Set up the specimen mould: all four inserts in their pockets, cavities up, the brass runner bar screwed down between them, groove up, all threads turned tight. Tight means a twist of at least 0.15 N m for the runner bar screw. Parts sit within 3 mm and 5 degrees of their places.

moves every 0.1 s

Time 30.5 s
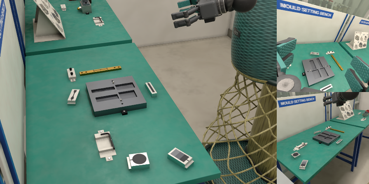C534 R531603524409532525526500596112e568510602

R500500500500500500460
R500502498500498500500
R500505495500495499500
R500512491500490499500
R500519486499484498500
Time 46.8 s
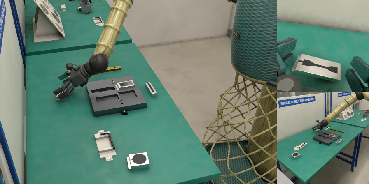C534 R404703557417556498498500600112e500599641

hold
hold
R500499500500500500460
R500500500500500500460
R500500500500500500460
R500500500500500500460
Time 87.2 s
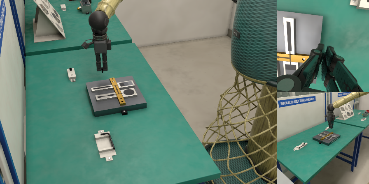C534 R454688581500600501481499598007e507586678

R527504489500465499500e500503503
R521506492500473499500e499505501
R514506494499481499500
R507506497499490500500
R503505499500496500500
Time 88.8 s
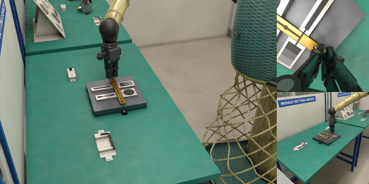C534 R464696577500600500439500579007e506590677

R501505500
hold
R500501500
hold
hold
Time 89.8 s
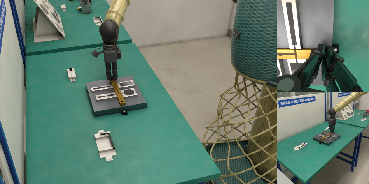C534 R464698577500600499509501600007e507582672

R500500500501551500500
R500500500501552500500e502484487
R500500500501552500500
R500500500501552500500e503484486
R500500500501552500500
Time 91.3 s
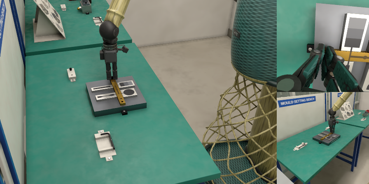C534 R464698576500600499498499400006e516553639

R500500501501555501500e512485465
R500500501502555500500
R500500501502554500500
R500500501502554500500e513490464
R500500501502551501500
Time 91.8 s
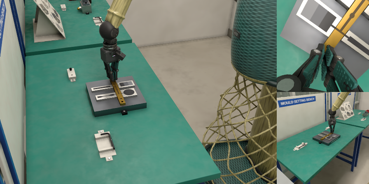C534 R464698576500600500412500452006e523546621

R500500502501543501500
R500500502501529500500
R500500502501514500514
R500500502501505500500
hold
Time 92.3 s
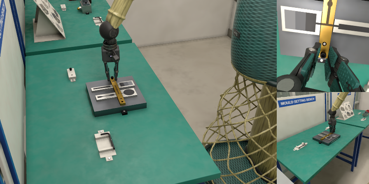C534 R464698577500600500401500487021e527544612

hold
hold
hold
hold
R500500500499482500500
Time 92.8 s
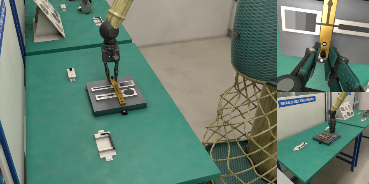C534 R464698577500600500401500483021e527544611

R501500499499464500500e491503525
R501500500500454500500
R500500500500448500500e487508534
R500500499500446500500
R500500500499446500500
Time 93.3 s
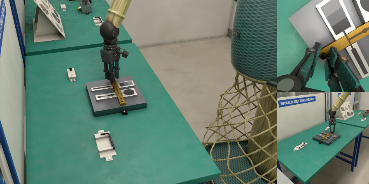C534 R464698577499600500456500410021e521547627

R501500500499446499500e488514537
R501500499500446499500
R500500499500446500500e489517534
R500499499499445500500
R500500500499445500500
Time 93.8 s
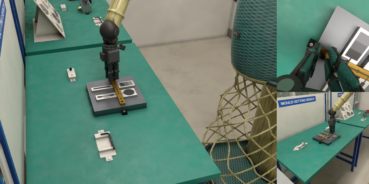C534 R464698577500600500555500417021e514556646

R500500500500446500500e491520528
R500500499500446500500
R500500499499446500500
R501500499499446500500e494520522
R501500500500445500500
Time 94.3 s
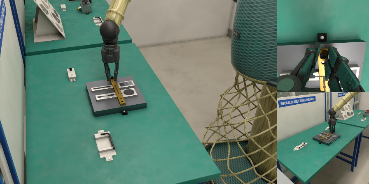C534 R464698577500600500600500506021e510567659

R500500500500446500500e495519518
R500500499500448500500
R500500500500449500500e496518515
R501500500500448500500
R500500500499448500500
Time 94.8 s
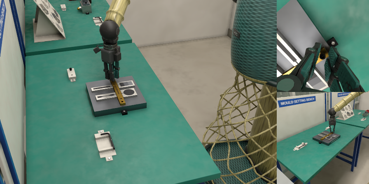C534 R464698577500600500548500588021e508576668

R500500499500448500500e497516511
R500500499500448500500
R500500500500448499500
R500500500500451500500e499511509
R501500499499456500500
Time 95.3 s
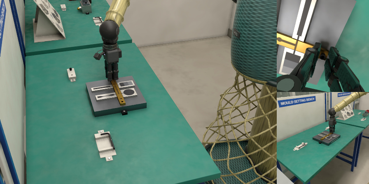C534 R464698577500600500456500590021e507583673

R501500500500469500500
R500499500500487500500
hold
R500500499500500500480
hold
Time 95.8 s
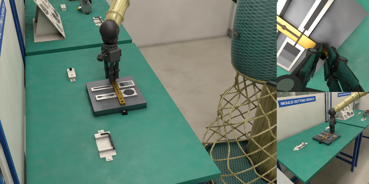C534 R464698577500600500439500579009e507585674

hold
hold
hold
R500499500500511500500e500501501
R500499500500528500500
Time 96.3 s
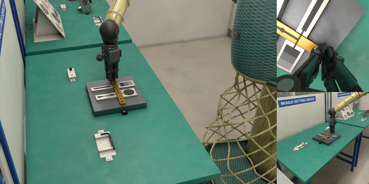C534 R464698577500600500450500586007e507585674

R500500499500541500500e503478485
R500500500501548500500
R500500500501551500500
R500500500501552500500
R500500500501552500500e504481484
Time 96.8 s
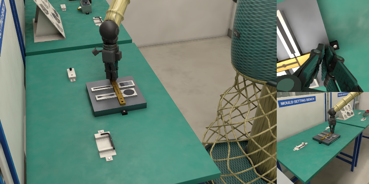C534 R464698577500600499540501592007e508574666

R500500500501552500500e503485485
R500500500501553500500
R500500500501554500500e505481480
R500500500501554500500
R500500500501554500500e506481477
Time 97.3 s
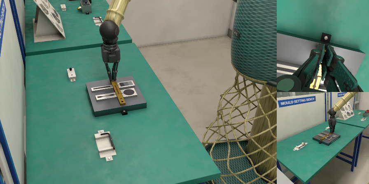C534 R464698577500600499599500514007e511564657

R500500500501554500500
R500500500501554500500e508481473
R500500501502555500500
R500500501502555500500
R500500501501555500500e510483468
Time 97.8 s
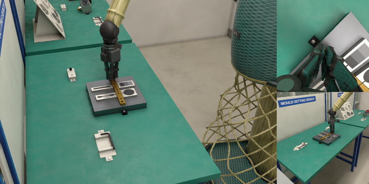C534 R464698576500600499562500421007e516554641

R500500501501555500500
R500500501501554500500
R500500501502554500500e512487465
R500500501502554500500
R500500501501554500500
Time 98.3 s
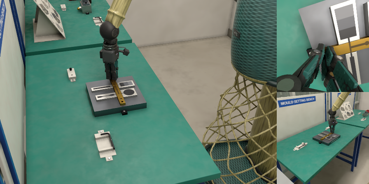C534 R464698576500600499463499407007e522547624

R500499502501555500500
R500499502501555500500
R500499502501552500500e511496470
R500499502502545500500e509498476
R500499502501535500500
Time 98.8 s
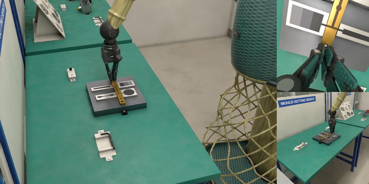C534 R464698576500600499403500476007e528544607

R500499502501519500500
R500499502501506500514
hold
hold
hold
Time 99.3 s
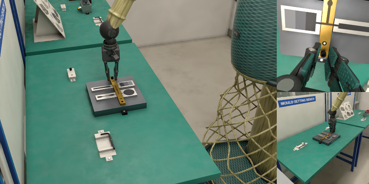C534 R464698577500600499401500487021e530543605

hold
hold
hold
R500500500500483500500
R501500499500464500500
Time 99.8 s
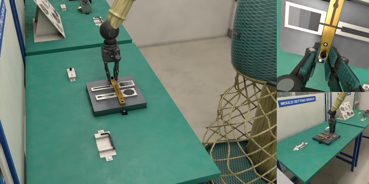C534 R464698577500600500405500469021e529544606

R500500500500454500500
R500500500500448499500e486505535
R500500500500446499500
R500500500499446500500
R501500499499445500500
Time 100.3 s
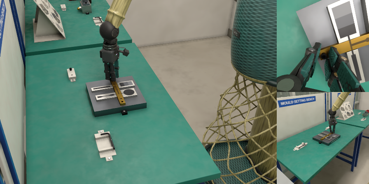C534 R464698577500600500475500403021e522546623

R501499499499446500500e487512537
R500499499500446500500
R500500500500446500500
R500500500500446499500e488519535
R500500499499446499500
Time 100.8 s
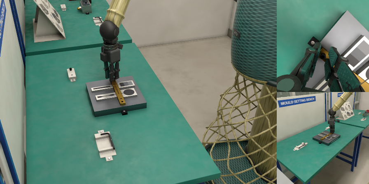C534 R464698577500600500572500430021e515554642

R500501500499446500500
R501500500500446500500e492519528
R501499499500446500500
R500500499499446500500
R500500499499445500500e494520523
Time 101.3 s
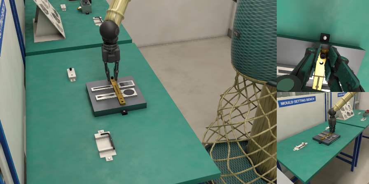C534 R464698577500600500596500527021e511564657

R500500500500446500500
R500500500500447500500e495519518
R501500499500447500500
R500500499499448500500e496517515
R501500500500448499500
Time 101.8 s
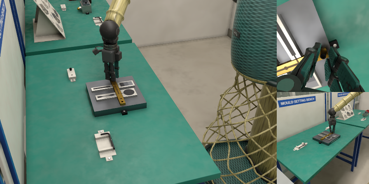C534 R464698577500600500528500596021e508574666

R500500500500448500500e497516512
R500500499499448500500
R500500500500451500500e498514510
R500500500500456500500
R501500499500471500500
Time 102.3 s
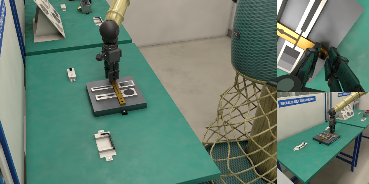C534 R464698577500600500443500582021e507582672

R500500499500489500500
hold
R500500500500500500479
hold
hold
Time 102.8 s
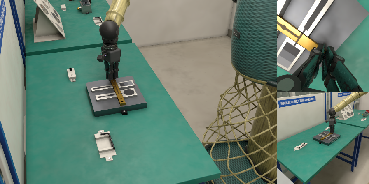C534 R464698577500600500439500579007e507582672

hold
R500499500500501500500
R500499500500513500500
R500499500500529500500e501494496
R500499499500542500500e503479484
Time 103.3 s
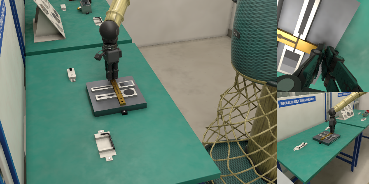C534 R464698577500600500465500594007e507581671

R500499500500549500500
R500499500501552500500
R500499500501552500500
R500499500501552500500
R500499500501554500500e505481480
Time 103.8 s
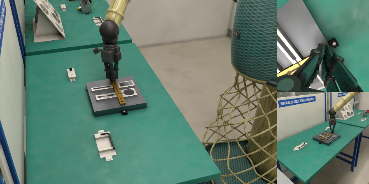C534 R464698577500600499559501581007e510568661

R500499500501554500500
R500499500501555500500e506481477
R500499500502555500500
R500499500502554500500
R500499501501554500500e509481472
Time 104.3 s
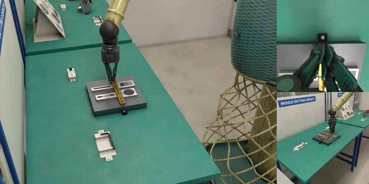C534 R464698576500600499599500489007e513558648

R500499501501554500500
R500499501501555500500e510482468
R500499501502555500500
R500499501502555500500
R500499501502554500500e513487465
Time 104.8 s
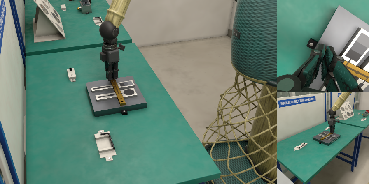C534 R464698576500600499540499408007e519549631

R500499501502554500500
R500499501501555500500
R500499502501555500500
R500499502502554500500
R500499502502554500500e514495462
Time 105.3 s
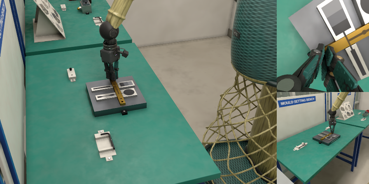C534 R464698576500600499441499420007e526544613

R500499502502555500500
R500499502502551500500e512499470
R500499502502544500500
R500499502502531500500
R500499502501516500500
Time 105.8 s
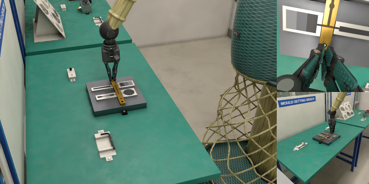C534 R464698576500600499401500485007e532544598

R500499502501505501514
hold
hold
hold
hold
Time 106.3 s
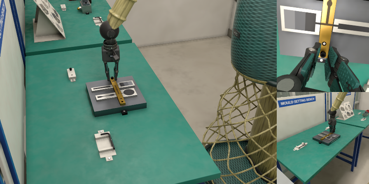C534 R464698577499600500401499487021e533544597

hold
hold
R501500500500482499500
R501500500500464499500e490499525
R500500500500454500500
